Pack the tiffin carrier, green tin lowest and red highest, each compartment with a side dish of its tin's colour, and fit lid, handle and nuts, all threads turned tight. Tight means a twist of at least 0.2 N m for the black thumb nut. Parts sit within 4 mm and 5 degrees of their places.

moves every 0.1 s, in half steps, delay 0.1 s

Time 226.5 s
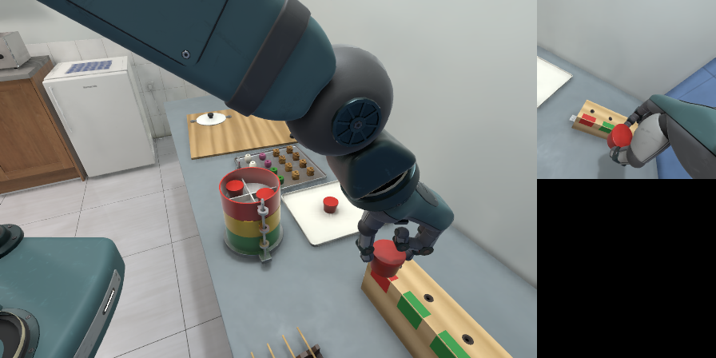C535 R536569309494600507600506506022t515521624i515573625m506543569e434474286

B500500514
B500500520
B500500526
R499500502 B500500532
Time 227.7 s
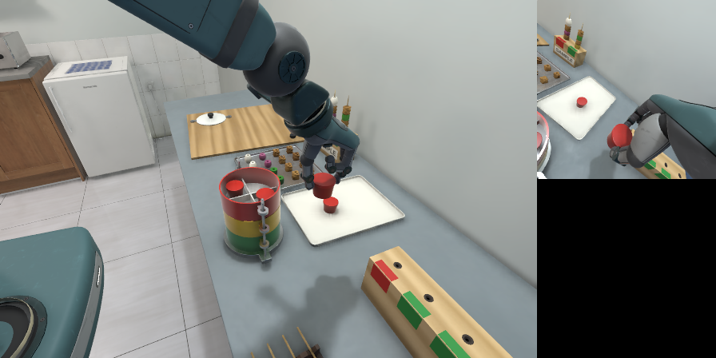C535 R520569352492600505593506537022t515521624i515573625m506543569e431474297

B500500573
B500500576
B500500579
B500500582
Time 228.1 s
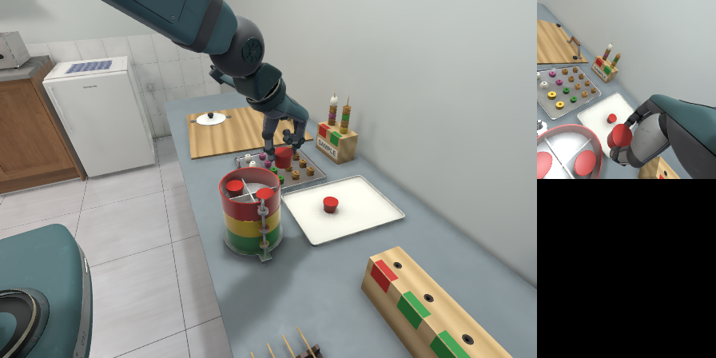C535 R503569376491600503582506556022t515521624i515573625m506543569e428474303

B500500584
B500500586
B500500588
B500500589
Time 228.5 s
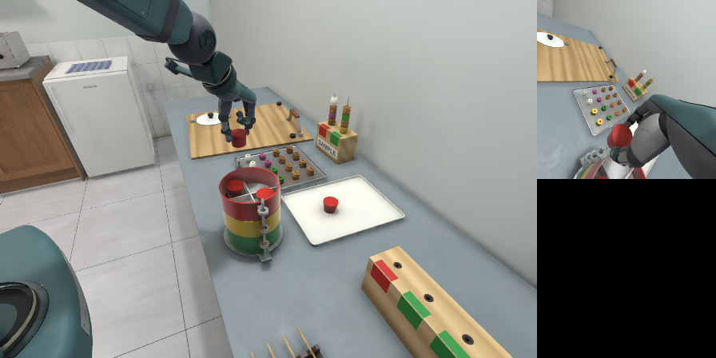C535 R477569399490600501566506575022t515521624i515573625m506543569e422474310

B500500590
B500500590
B500500590
B500500590
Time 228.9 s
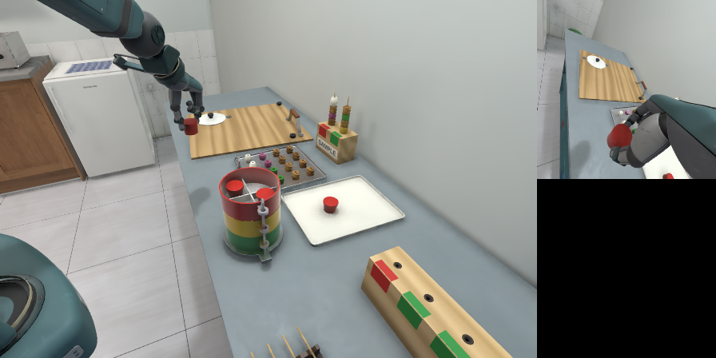C535 R445569415490600498545506589022t515521624i515573625m506543569e414474315

B500500589
B500500588
B500500586
B500500584
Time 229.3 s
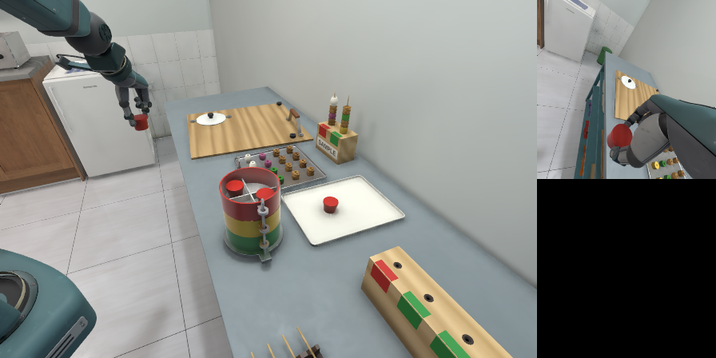C535 R409569422491600496520506598022t515521624i515573625m506543569e406474318

B500500582
B500500579
B500500575
B500500572
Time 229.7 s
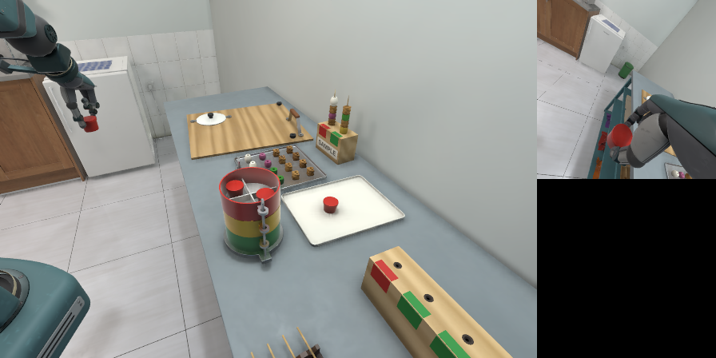C535 R376569421492600494497506600022t515521624i515573625m506543569e397474319

B500500568
B500500565
B500500561
B500500556
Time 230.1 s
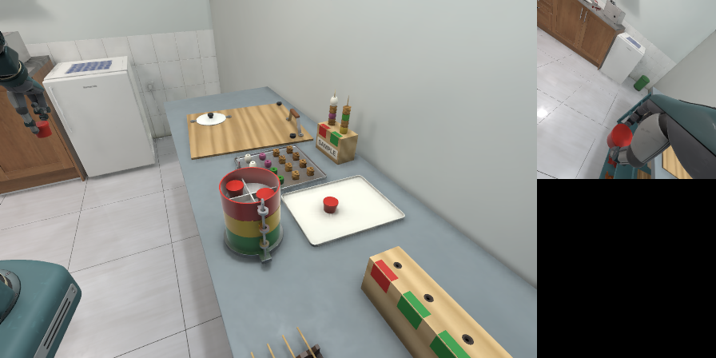C535 R350569414494600492477506597022t515521624i515573625m506543569e390474318

B500500551
B500500546
R502498501 B500500541
B500500535
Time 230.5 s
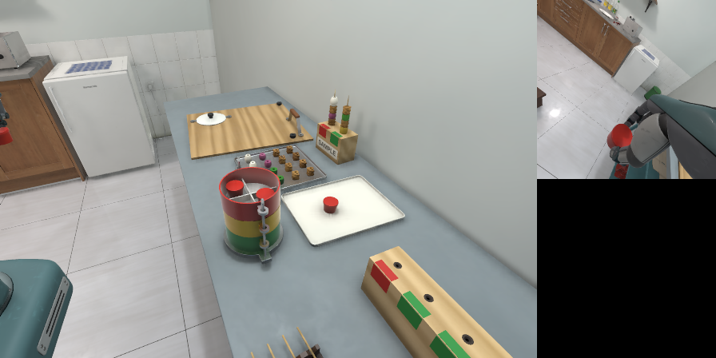C535 R332569406495600492464506593022t515521624i515573625m506543569e385474316

B500500530
R500500500 B500500524
B500500519
B500500513
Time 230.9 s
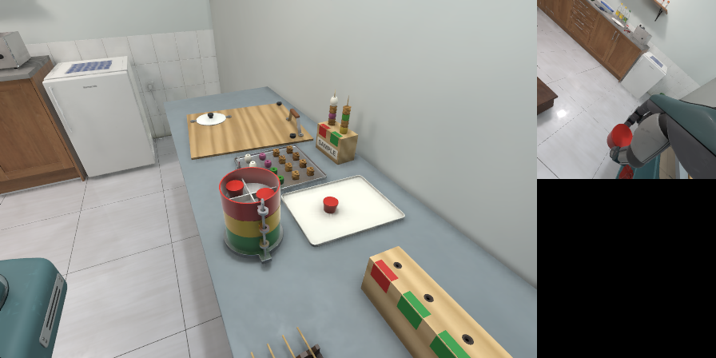C535 R322569400496600491456506590022t515521624i515573625m506543569e382474315

R502500501 B500500507
B502500502
B507500500
B516500499
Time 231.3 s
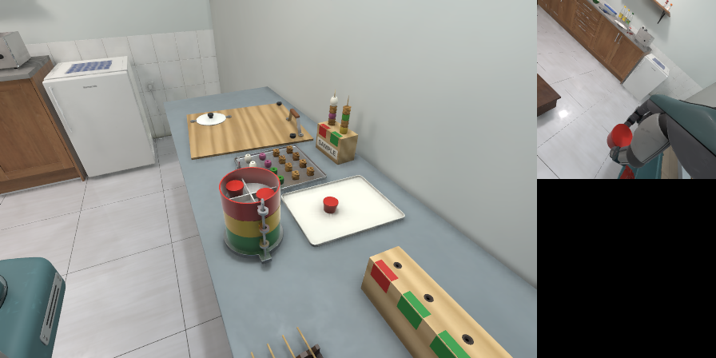C535 R320569399496600491454506589022t515521624i515573625m506543569e381474314

B525500499
B533500499
B541500500
B548500500
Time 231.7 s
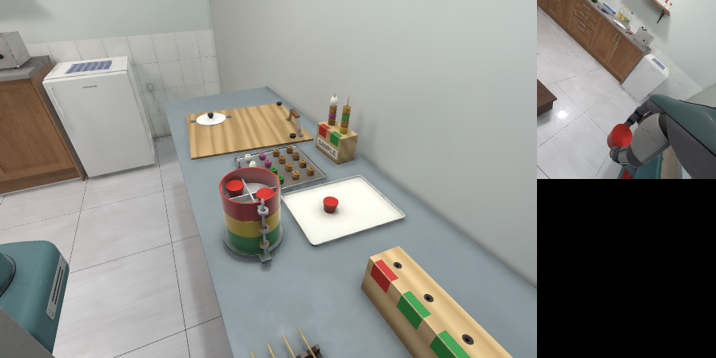C535 R316569409496600491455506589022t515521624i515573625m506543569e378474323

B555500500
B560500500
B565500500
B568500500
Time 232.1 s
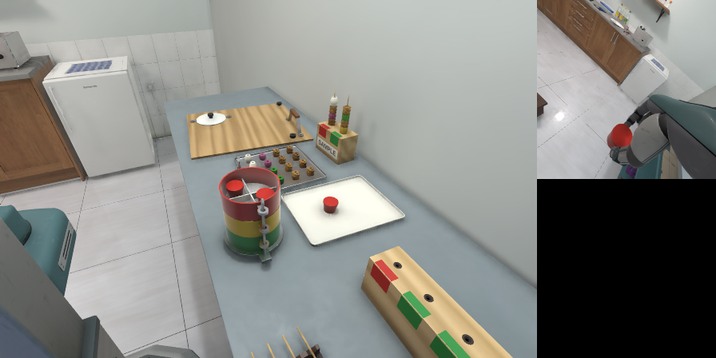C535 R307569431496600491455506589022t515521624i515573625m506543569e370474344

B571500499
B573500499
B574500500
B573500500
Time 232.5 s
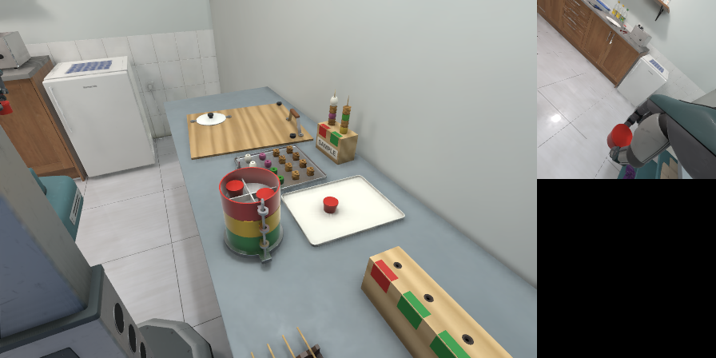C535 R296569459496600491455506589022t515521624i515573625m506543569e359474371

B572500500
B569500500
B566500500
B561500499
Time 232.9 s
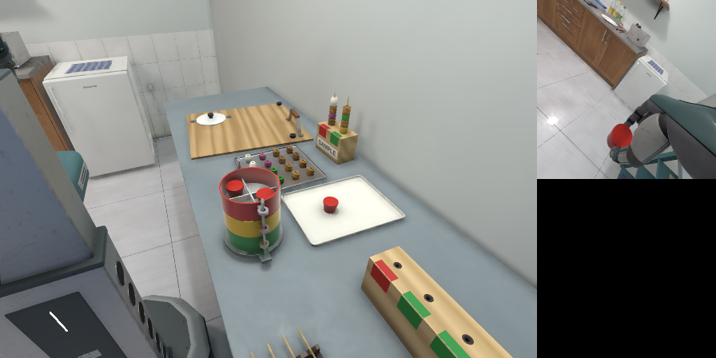C535 R284569487496600491455506589022t515521624i515573625m506543569e347474399

B556500499
B550500500
B543500500
B535500500
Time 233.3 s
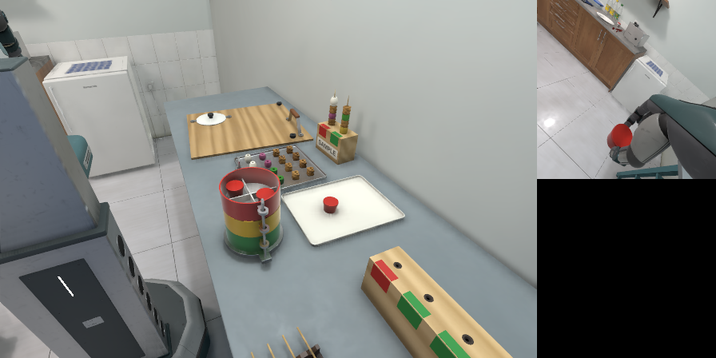C535 R276569508496600491455506589022t515521624i515573625m506543569e339474421

B527500500
B519500500
B510500500
B503500497
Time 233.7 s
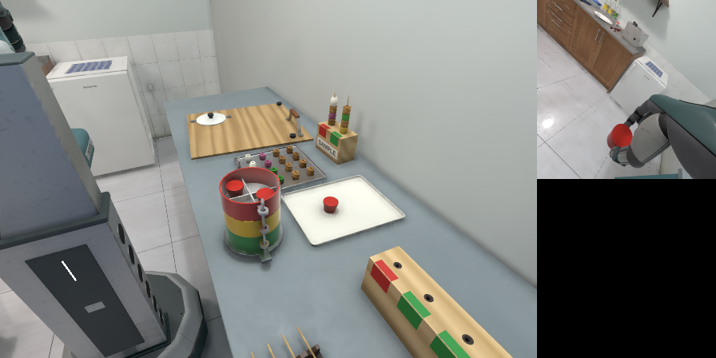C535 R272569518496600491455506589022t515521624i515573625m506543569e334474432

B500500489
B500500477
R501500503 B500500464
B500500452
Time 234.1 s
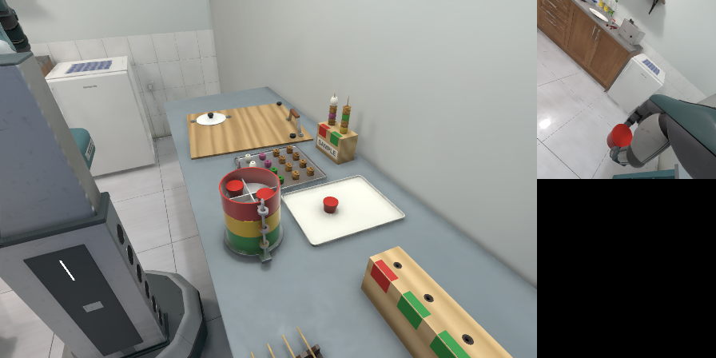C535 R277569521495600491459506591022t515521624i515573625m506543569e335474433

R502500501 B500500442
R502500501 B500500434
B500500428
B500500423
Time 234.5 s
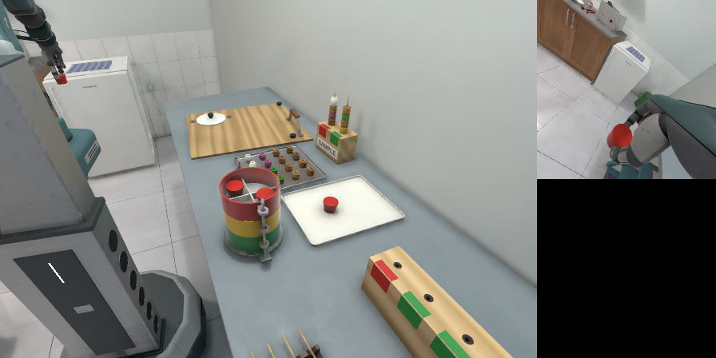C535 R299569532494600492475506597022t515521624i515573625m506543569e340474436

B500500420
R502500501 B500500419
B500500421
B500500424
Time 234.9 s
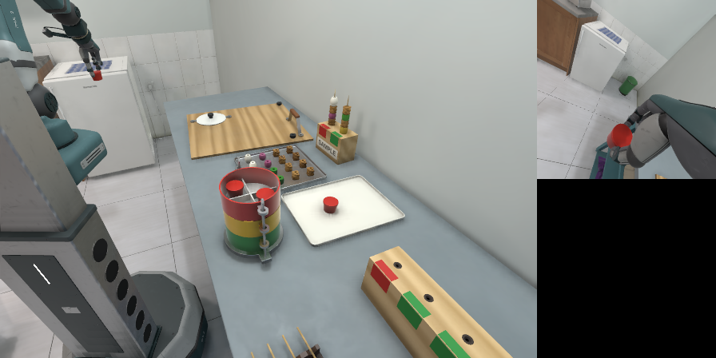C535 R330569540493600494498506600022t515521624i515573625m506543569e348474437

R501498498500500500500 B500500429
B500500437
B500500446
R500500500 B500500457
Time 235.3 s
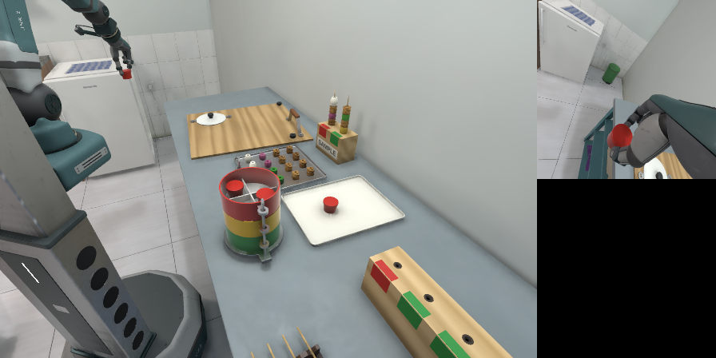C535 R358569541491600495518506598022t515521624i515573625m506543569e355474437

B500500467
R500500500 B500500480
R498500499
R497500501
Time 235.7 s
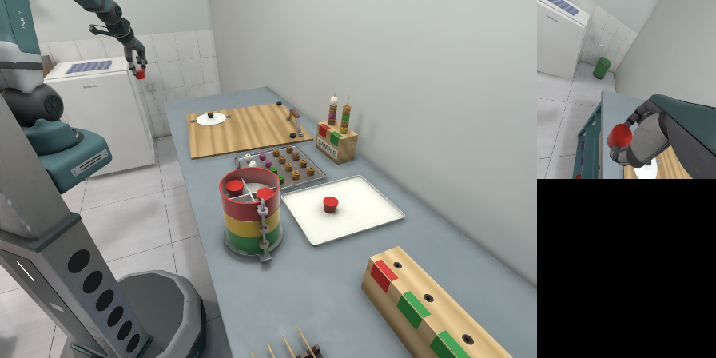C535 R370569540491600496526506596022t515521624i515573625m506543569e359474436

hold
hold
hold
R511500487500502500500
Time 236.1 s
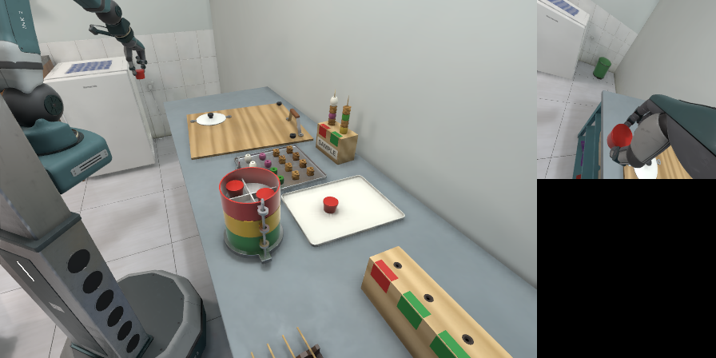C535 R369569540491600496526506596022t515521624i515573625m506543569e359474436

R525498469500506500500
R545498444500514500500
R561496424500518500500
R571498414500522500500
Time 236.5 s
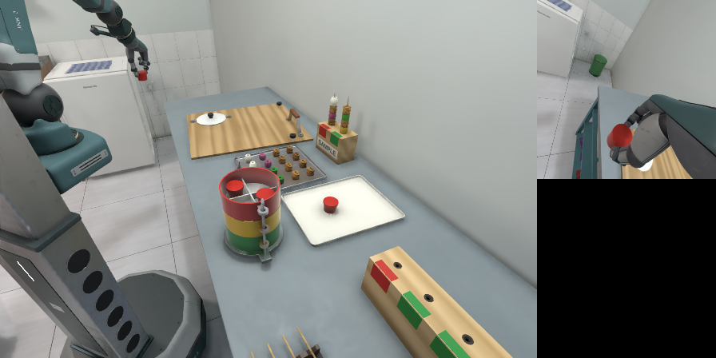C535 R374569534491600497530506595022t515521624i515573625m506543569e359473431

R576498411500524500500
R577498409498526499500
R580498408498528499500
R580498408498530499500
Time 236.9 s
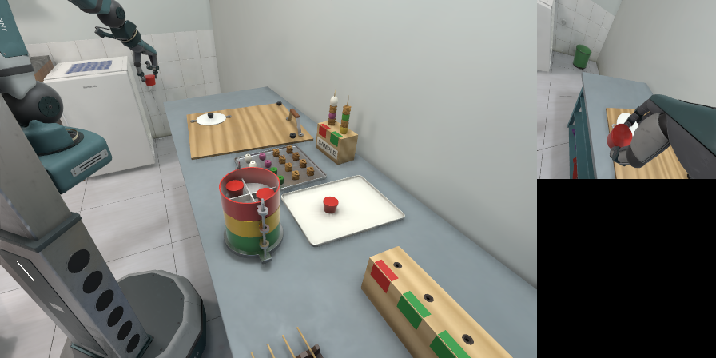C535 R390569514490599499548506588022t515521624i515573625m506543569e356472418

R580496408498530499500
R580496406498532499500
R580498406498534499500
R581498404498536499500
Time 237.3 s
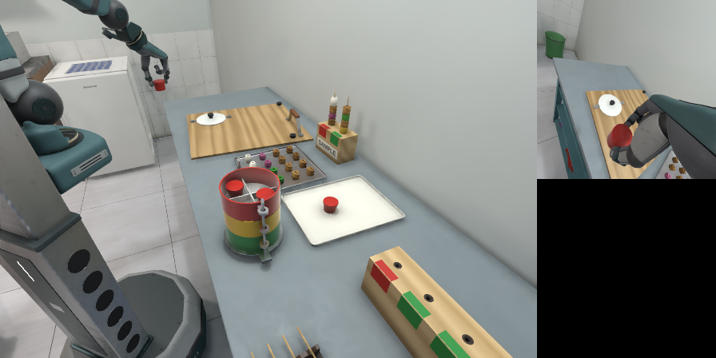C535 R405568496490599501566506575022t515521624i515573625m506543569e351472408

R581498404498536499500
R581496404499536497500
R581498404499536497500
R582498403498538499500
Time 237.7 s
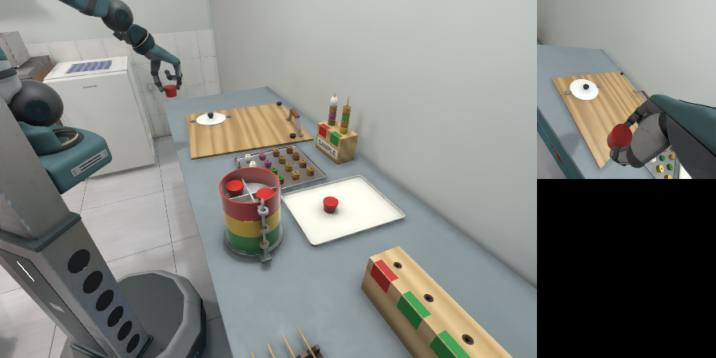C535 R420568478490599504583506555022t515521624i515573625m506543569e344473406

R580498402498538499500
R580496402498538499500
R580498400498536499500
R580498400498534499500
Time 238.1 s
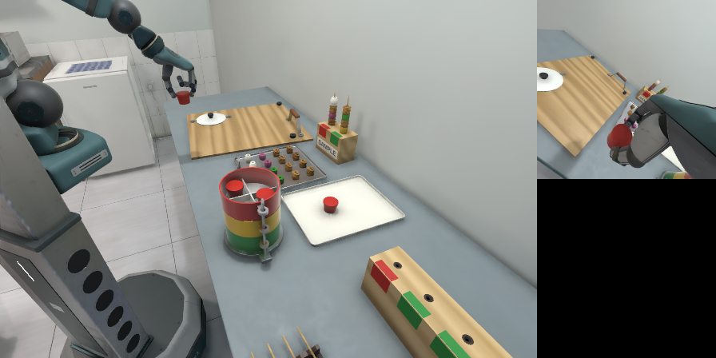C535 R435567459491599506595506531022t515521624i515573625m506543569e342473409

R578498401499534497500
R576496400499532497500
R576496400498530499500
R578498401498530499500
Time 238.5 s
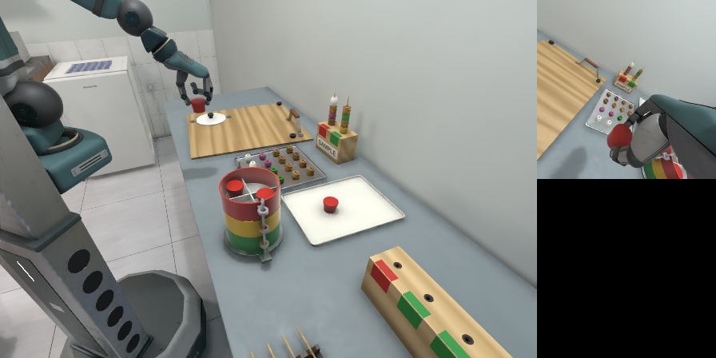C535 R450567441493599508599506508022t515521624i515573625m506543569e348472414

R578498401498528499500
R576498400499526497500
R576496400499524497500
R576498400498522499500
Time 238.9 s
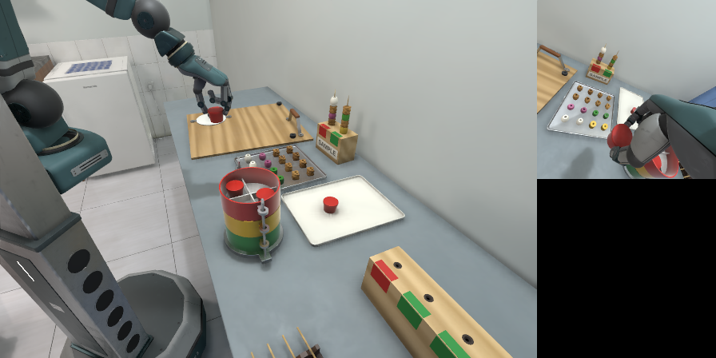C535 R465567422495599509599506489022t515521624i515573625m506543569e359472416

R575498402498520499500
R573498402498520499500
R573498403499520497500
R573498403499518497500
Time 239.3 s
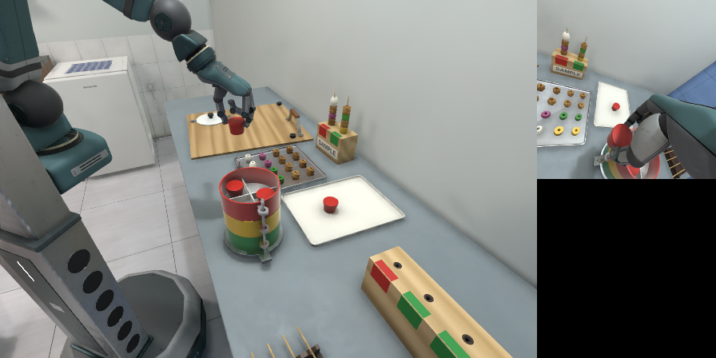C535 R481566403496599509597507475022t515521624i515573625m506543569e373473414

R571498407498516499500
R563498417500514500500
R554498431498510499500
R538498450499506497500
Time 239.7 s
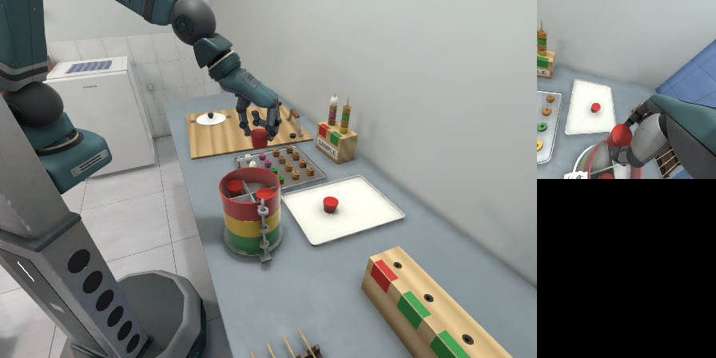C535 R494566386496599510593507464022t515521624i515573625m506543569e387478408

R522500470499504497500
R508500484
hold
hold
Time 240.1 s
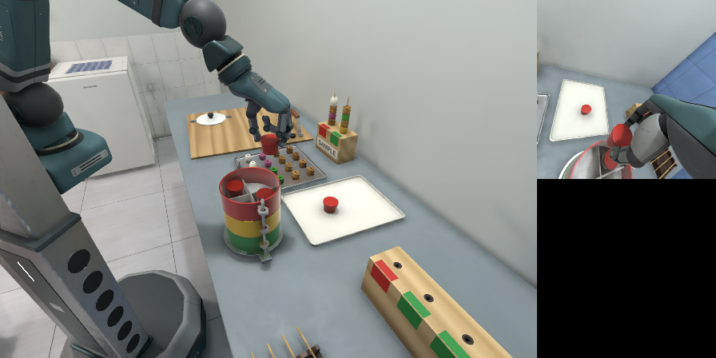C535 R499566380498600509592506462022t515521624i515573625m506543569e392481406

hold
R495508502
R489520507
R479540511
